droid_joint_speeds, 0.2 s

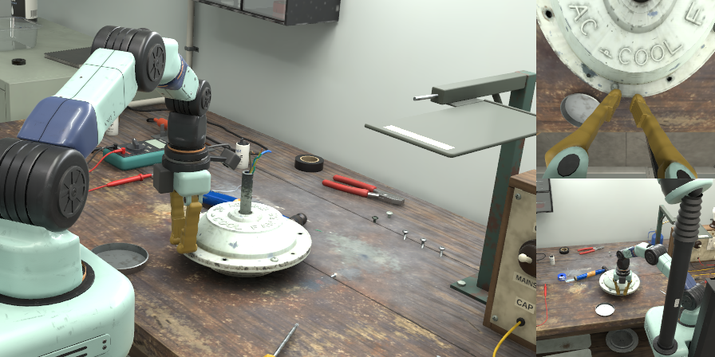R joints -31 58 66 0 55 46, 392 198 63, 1 0 -100, -27 -96 -1, 16. Torso joints 685. Camera -293 -725 599, 63 69 -35, 75 -66 7

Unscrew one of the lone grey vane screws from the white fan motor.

[0.04, 0.10, -0.25, -0.01, 0.15, -0.03, 0.84, 0.000]
